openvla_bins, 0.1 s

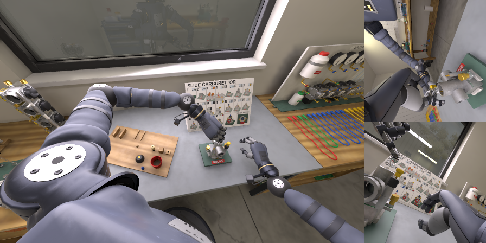R 317 127 636, -16 -5 99, 5 -100 -4, 23, tips 15 28 124, 24 66 125, 6 66 126, -10 40 66, -21 39 60. L 174 63 551, 75 31 59, -22 -72 66, 6, tips 16 -32 125, 16 -63 126, 6 -44 67, -10 -41 60, -21 -40 54. Base. Head 32 48. Camera 630, 0 -67 -74

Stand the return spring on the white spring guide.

128 128 128 128 128 128 61 128 128 128 128 128 128 128 128 128 128 128 128 128 128 128 128 129 130 128 128 128 0 128 128 128 128 128 128 128 128 128 128 128 128 128 128 128 128 128 128 128 128
